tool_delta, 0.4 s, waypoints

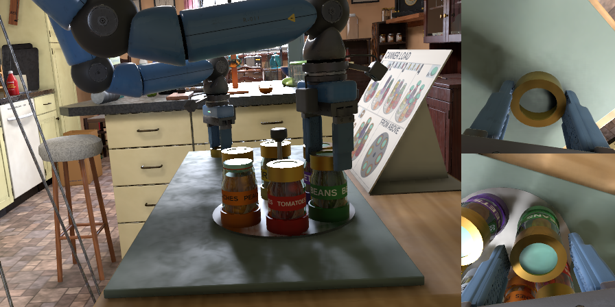R 143 177 763, 0 100 0, 40 0 -92, 68. L -44 262 1309, 0 100 0, -48 0 87, 55. Base. Camera 290, -1 20 98, 100 7 0

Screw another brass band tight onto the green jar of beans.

R500500487500500458500 L506487479500500486490 B500500500
